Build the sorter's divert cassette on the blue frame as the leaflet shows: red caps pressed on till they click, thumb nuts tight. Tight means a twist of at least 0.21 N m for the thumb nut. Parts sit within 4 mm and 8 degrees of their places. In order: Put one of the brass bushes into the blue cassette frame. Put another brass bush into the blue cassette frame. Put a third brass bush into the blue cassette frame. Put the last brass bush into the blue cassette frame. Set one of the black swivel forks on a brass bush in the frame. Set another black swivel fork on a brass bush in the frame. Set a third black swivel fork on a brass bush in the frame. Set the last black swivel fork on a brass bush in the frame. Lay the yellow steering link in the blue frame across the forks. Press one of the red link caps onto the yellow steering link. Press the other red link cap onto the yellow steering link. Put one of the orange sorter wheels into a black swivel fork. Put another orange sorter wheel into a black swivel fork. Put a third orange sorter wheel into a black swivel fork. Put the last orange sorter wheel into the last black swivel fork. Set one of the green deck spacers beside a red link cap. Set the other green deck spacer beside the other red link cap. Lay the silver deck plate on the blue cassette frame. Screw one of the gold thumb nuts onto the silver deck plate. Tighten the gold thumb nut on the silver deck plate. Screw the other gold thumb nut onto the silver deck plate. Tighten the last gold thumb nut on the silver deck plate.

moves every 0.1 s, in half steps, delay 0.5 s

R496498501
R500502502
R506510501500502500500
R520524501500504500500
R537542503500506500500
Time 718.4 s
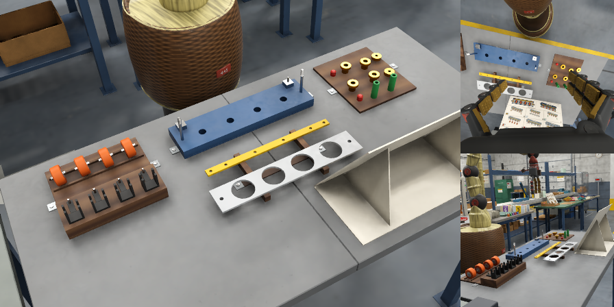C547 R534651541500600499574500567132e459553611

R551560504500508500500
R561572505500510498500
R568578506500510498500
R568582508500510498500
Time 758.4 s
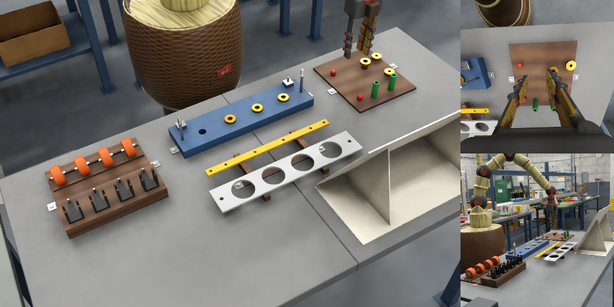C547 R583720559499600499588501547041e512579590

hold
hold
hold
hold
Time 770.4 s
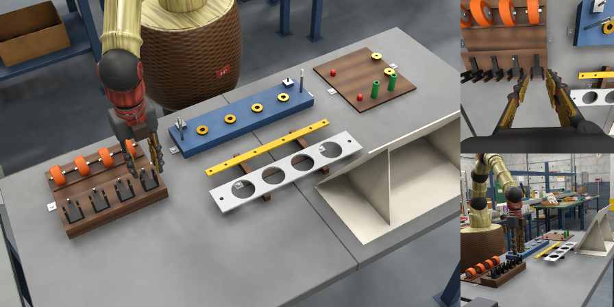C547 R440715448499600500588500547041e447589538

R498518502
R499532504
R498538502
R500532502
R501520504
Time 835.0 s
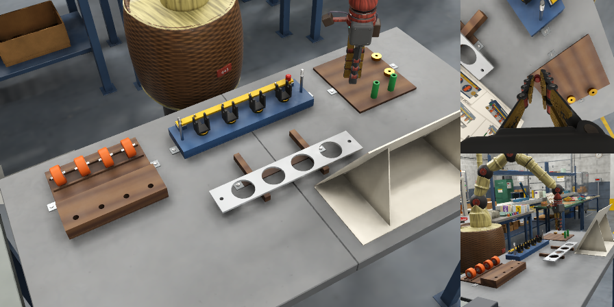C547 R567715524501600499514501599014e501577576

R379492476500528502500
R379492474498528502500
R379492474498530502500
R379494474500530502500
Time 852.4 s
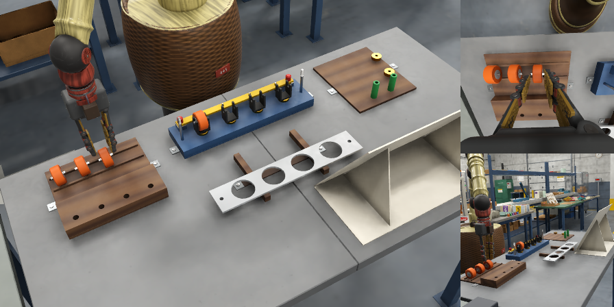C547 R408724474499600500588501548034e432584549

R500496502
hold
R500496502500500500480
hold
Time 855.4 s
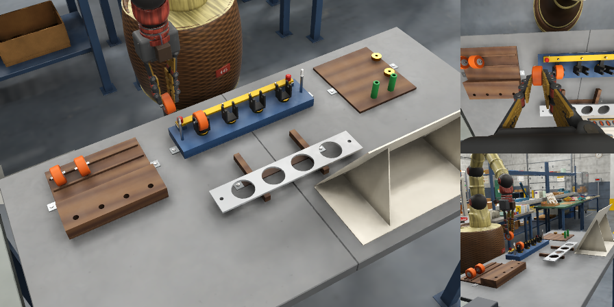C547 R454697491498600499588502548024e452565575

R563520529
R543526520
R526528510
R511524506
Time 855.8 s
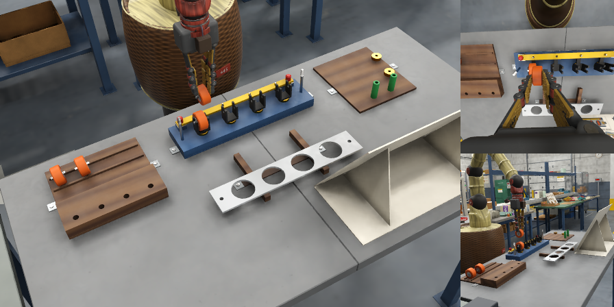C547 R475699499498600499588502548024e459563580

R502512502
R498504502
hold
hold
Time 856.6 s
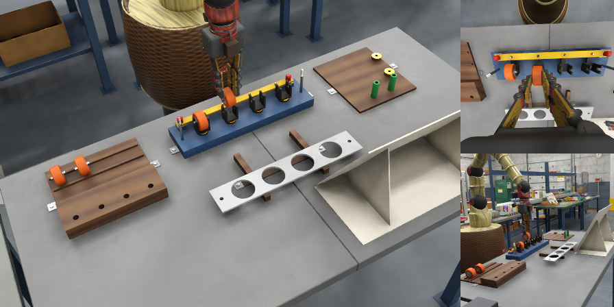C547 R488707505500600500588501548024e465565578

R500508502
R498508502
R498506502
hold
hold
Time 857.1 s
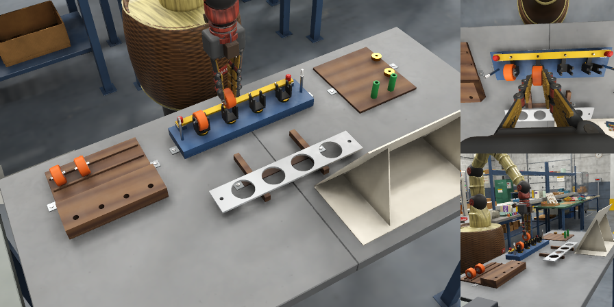C547 R488708504500600500588501548024e465566577

hold
R501504504
R501514504
R501526504
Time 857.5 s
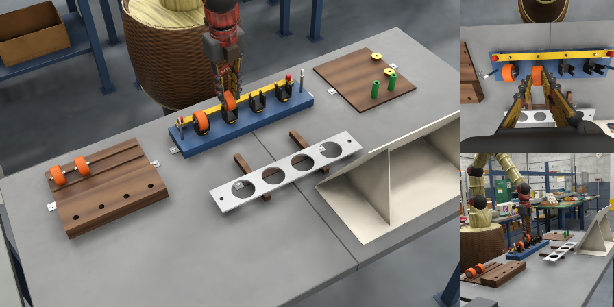C547 R488710504500600500588501548024e465567576

R502528502
R500524502
R500514502
hold
hold
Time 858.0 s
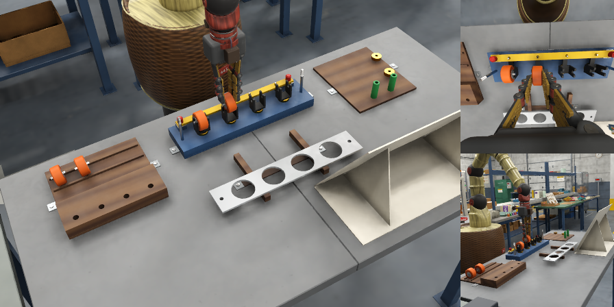C547 R488712505500600500588501548024e466567575

hold
R501500504500502500510
hold
hold
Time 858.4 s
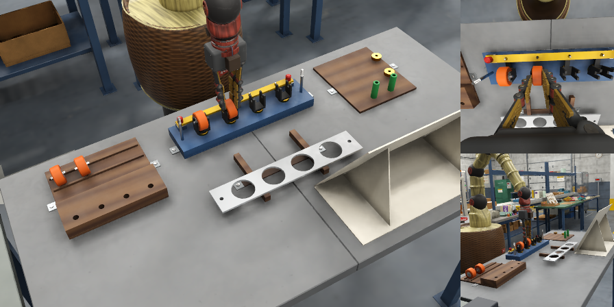C547 R488717505499600499588501548024e467570572

hold
R498500502
hold
R498496502
hold
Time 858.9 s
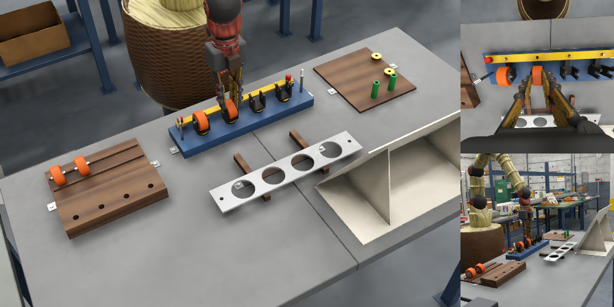C547 R488717505499600499588501547024e467569572

R500490502
R500480502
R496462501
R490442500
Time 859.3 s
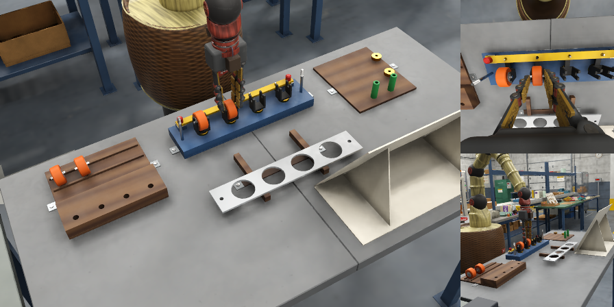C547 R488717505499600499588501547034e467570572

R470434490
R444444480
R421468470
R406492464502498500500
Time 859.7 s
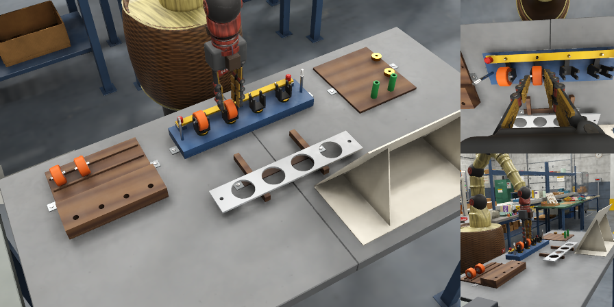C547 R488715505499600499588501547034e466568574

R399506461
R395510459
R393510460
R393510460
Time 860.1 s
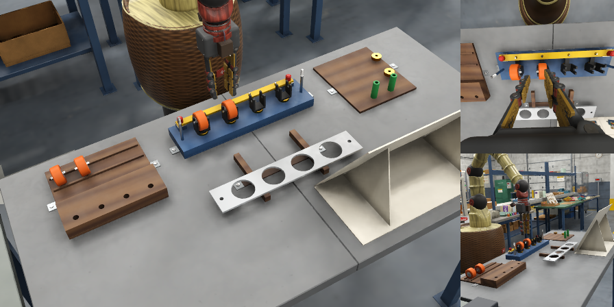C547 R481704502500600499588501547034e461565578

R395512461
R395514461
R395516459499498504500
R395518459
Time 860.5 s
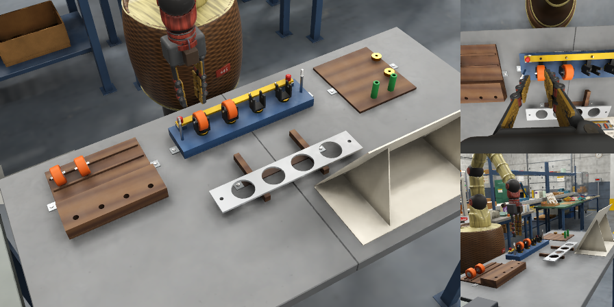C547 R460705493501600500588499548034e454567571

R395518461
R395518461
R395518461
R397518461
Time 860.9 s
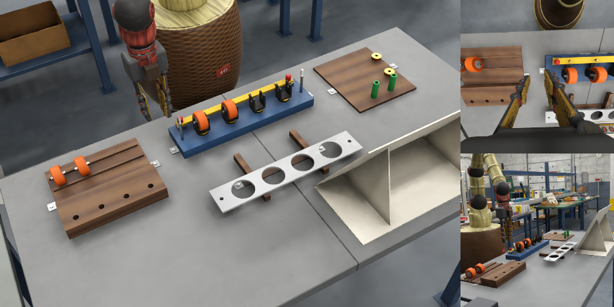C547 R439708485501600500588499548034e446571563

R406516466
R421514470498498502500
R438514477
R455520483
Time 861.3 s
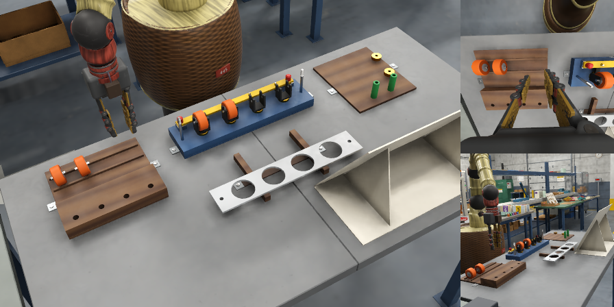C547 R417712476500600501588500548034e436578555

R472522492
R488520498
R498510500
R501504504498500500500
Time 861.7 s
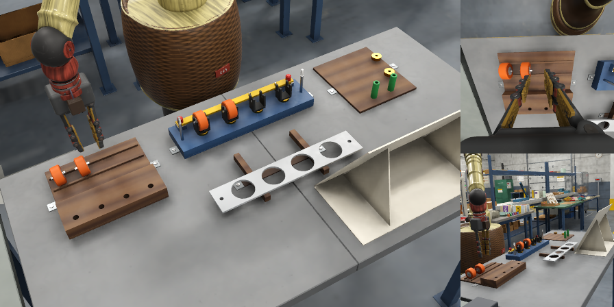C547 R400715470500600501587500549034e429583549

hold
hold
R500496502
hold
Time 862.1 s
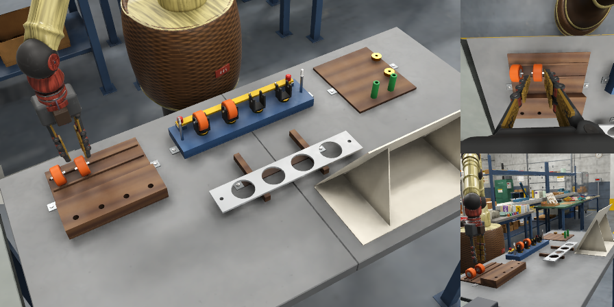C547 R394720467499600500587501549034e425588546

R503502504500502500500
R503508504
R503518504500502500500
R501522504
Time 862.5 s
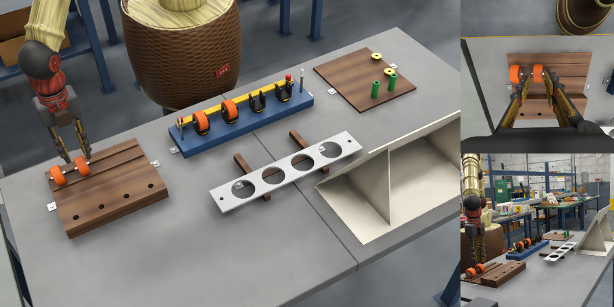C547 R394721467499600500587501549034e425588546

R501518504
R500508502
R500500502
hold
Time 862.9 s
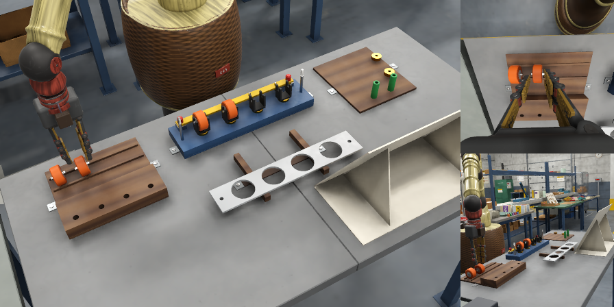C547 R394723467499600500588501548034e425589545

hold
R500496502500500500480
hold
hold
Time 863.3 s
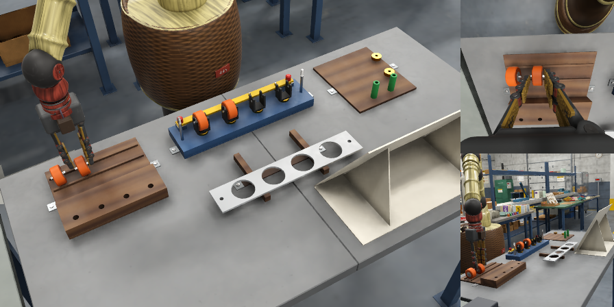C547 R394726467499600500588501548034e424590544

hold
hold
hold
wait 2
R501494504
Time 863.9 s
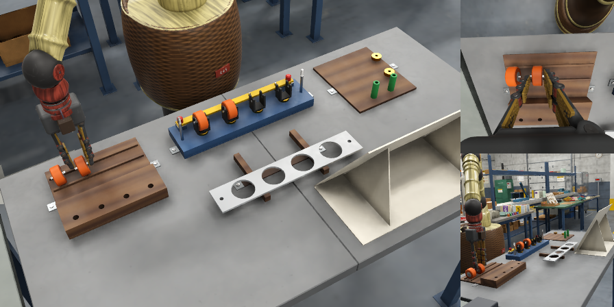C547 R394726467499600500588501548027e424590544

R501486504
R501472504
R501446504
R507426505
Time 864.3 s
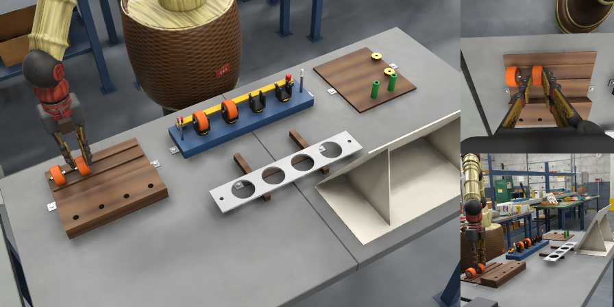C547 R394726467499600500588501548024e424590544

R524414513
R546418521
R572436532
R589456539
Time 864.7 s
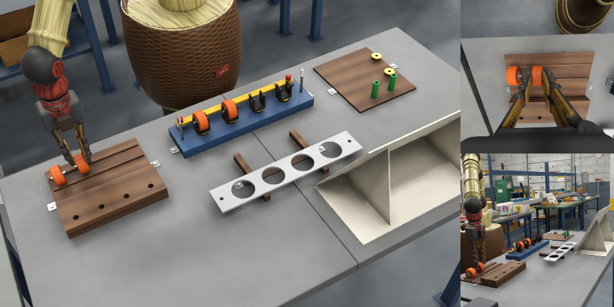C547 R394723467499600500588501548024e425589545

R600474546
R604478545
R604480547
R606478547
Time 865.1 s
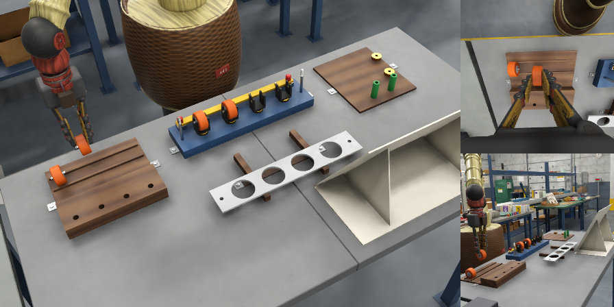C547 R403706471499600499588502548024e431578554

R606480549
R606480549
R605482549
R606484547
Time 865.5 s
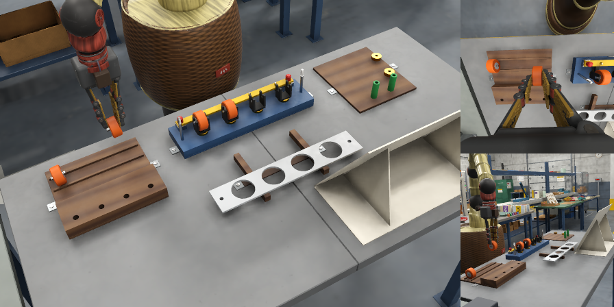C547 R423702479498600499588502548024e442571564

R606492549502502498500
R606496549
R606500547
R606502547
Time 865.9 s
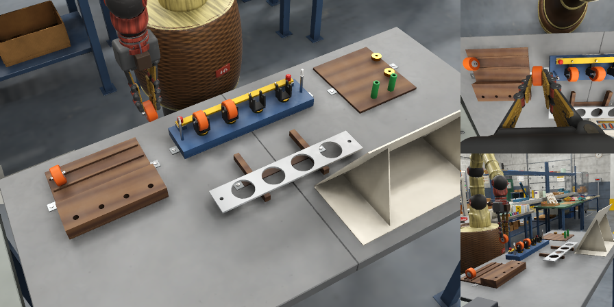C547 R445698489498600499588502548024e450566573

R606506549
R606506549
R606506547
R600508544
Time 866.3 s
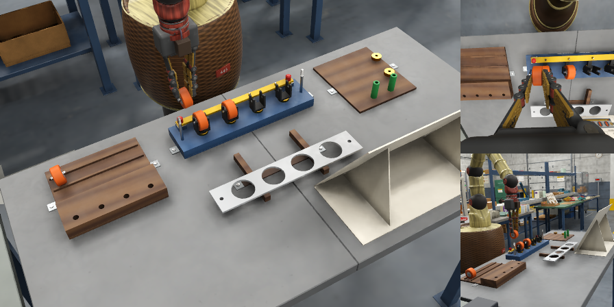C547 R464698497498600500588502547024e456564578

R589510537
R574512531
R554520524
R537524517
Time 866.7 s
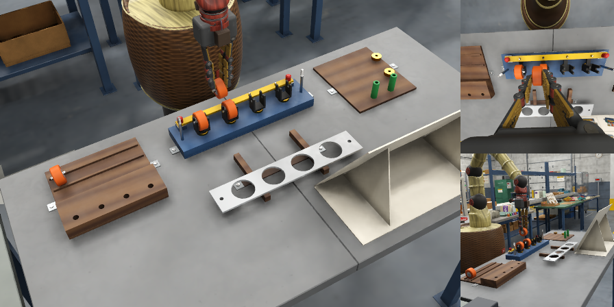C547 R488699507498600499588502547024e464563584

R520522509500500498500
R507516503
R498508502
hold
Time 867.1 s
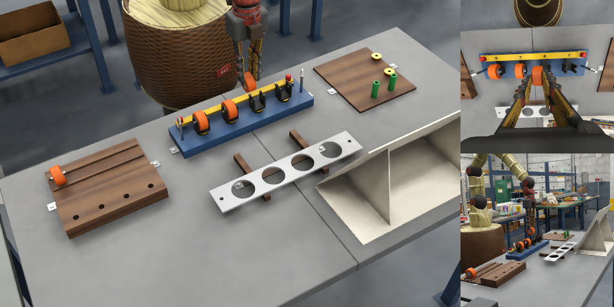C547 R504702514499600500588501547024e469564584

hold
hold
hold
hold
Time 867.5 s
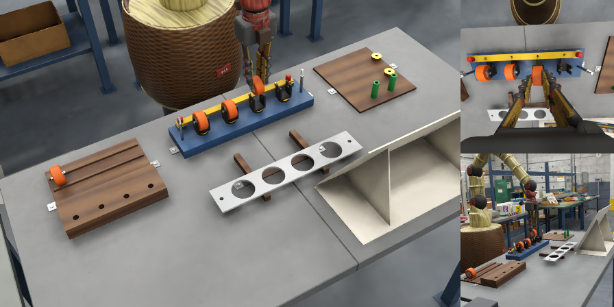C547 R506707515499600500588501547024e471565582

R498498500
hold
hold
R498496500
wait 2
R498502500
R500506500
R500508502
R500508502
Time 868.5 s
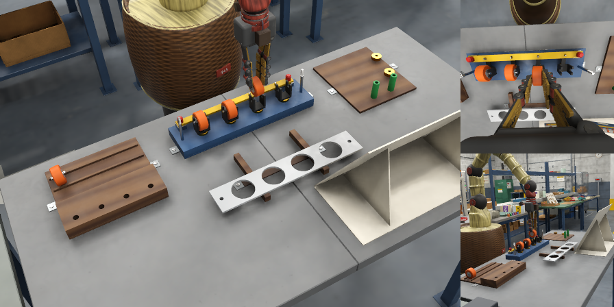C547 R506707514500600500588501547024e471565582

R498506502
R498506502
hold
hold
hold
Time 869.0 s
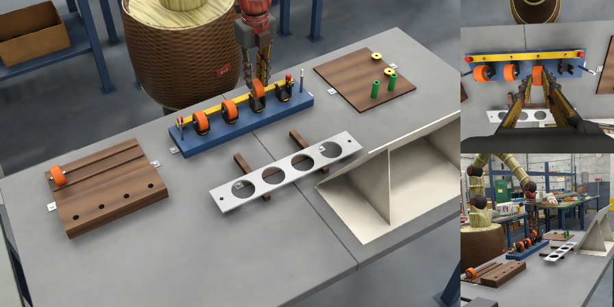C547 R507708514499600500588501547024e472566581

R498504502
R498514502
R498524502
R500528502
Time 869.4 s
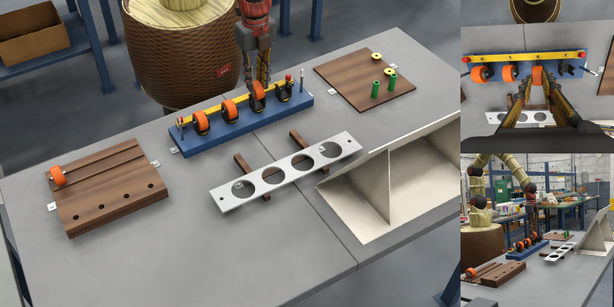C547 R507710514500600500588501547024e472566580

R500524502
R500516502
R498504502
hold
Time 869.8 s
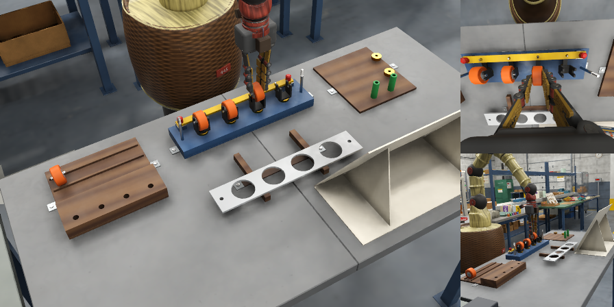C547 R507713514500600500588501547024e473568579

hold
R498500502500500500510
hold
hold
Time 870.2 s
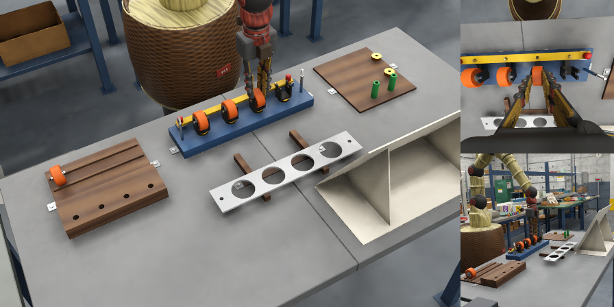C547 R507717514499600500588501547024e474569576

hold
hold
hold
R496492503
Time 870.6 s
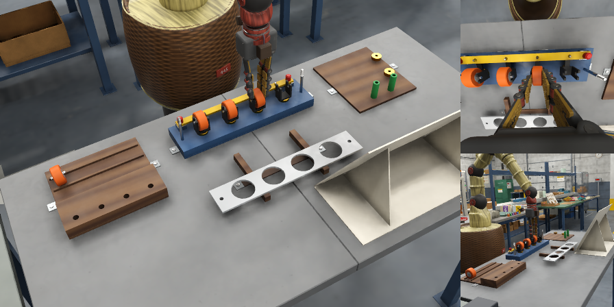C547 R507717514499600499588501547024e474569577

R496482503
R494462501
R490440498
R472432488
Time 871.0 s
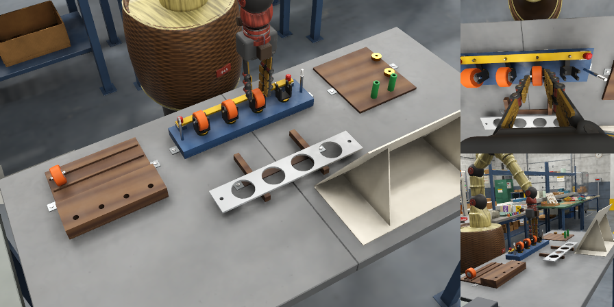C547 R507717514499600499588501547034e474569576

R446442478
R420466468
R405488460
R398502457
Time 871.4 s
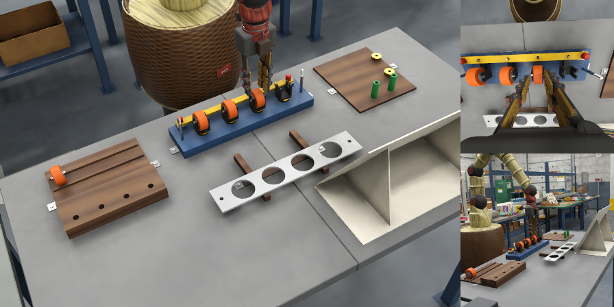C547 R506711514499600499588501547034e472566580

R394508455
R394508453500500502500
R392508456
R392506456
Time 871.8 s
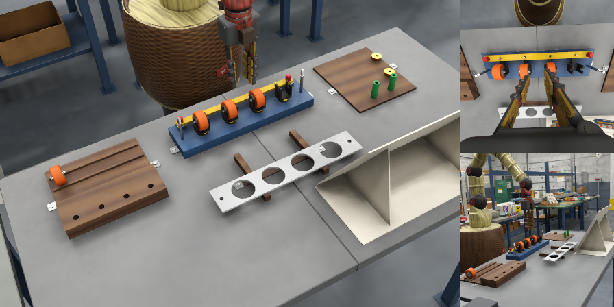C547 R492703508500600499588500547034e465564582

R392506456498498502500
R392508458
R394508457
R394510455
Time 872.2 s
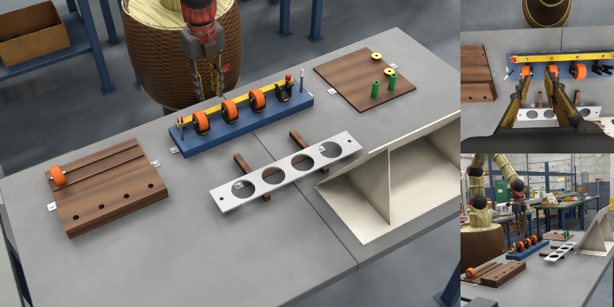C547 R471705499500600500588500547034e459565576

R394512455
R394514457
R394514457
R394514457
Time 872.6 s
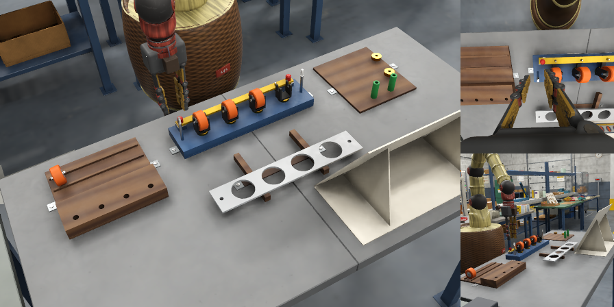C547 R449707490500600500588500548034e451568569

R394514455
R394514455
R396514455498498502500
R396514457
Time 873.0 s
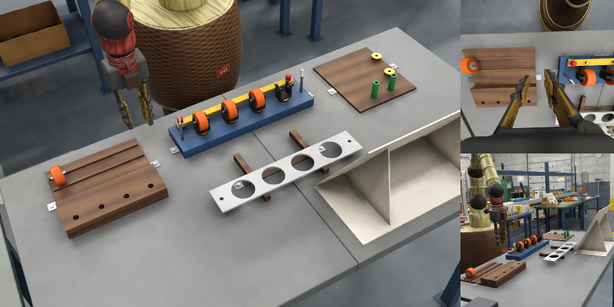C547 R427710480500600500588500548034e442574560

R398512457
R407512463
R420510468
R438514475
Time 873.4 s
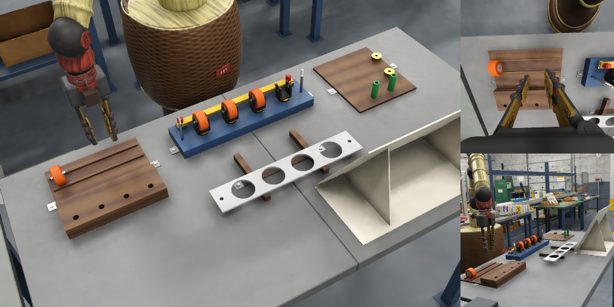C547 R406713471500600500587500549034e432581551

R455518481
R470520490
R488518498
R496510501
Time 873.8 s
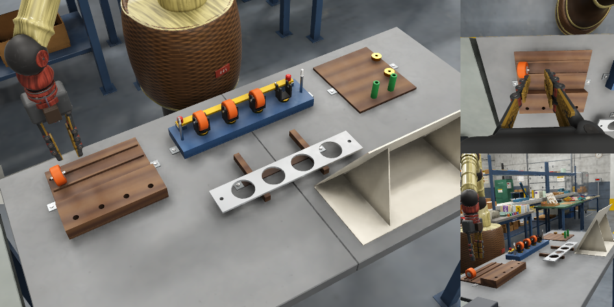C547 R387716463500600500587500549034e422589544

hold
R500498502
hold
hold
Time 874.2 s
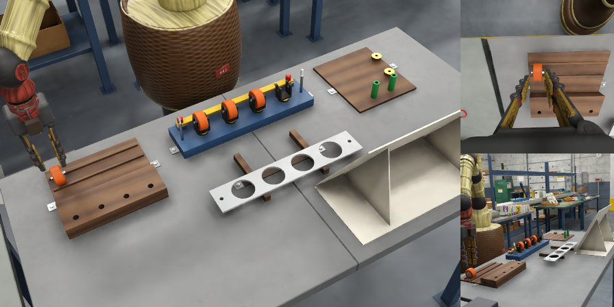C547 R380720460499600500587501549034e418594541

hold
R501496504
R503496506
hold
hold
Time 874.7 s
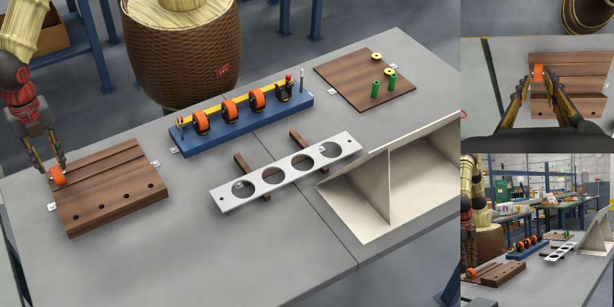C547 R380721459499600500587501549034e418595541

hold
R500500502
R503508504500502500500
R503518504
R501522504
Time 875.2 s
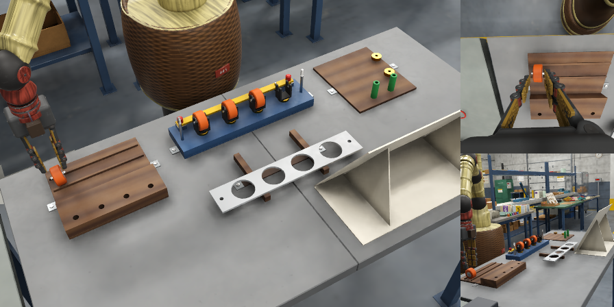C547 R380721460499600500587501549034e418594541

R501518504
R501508504
R501500504
hold
hold
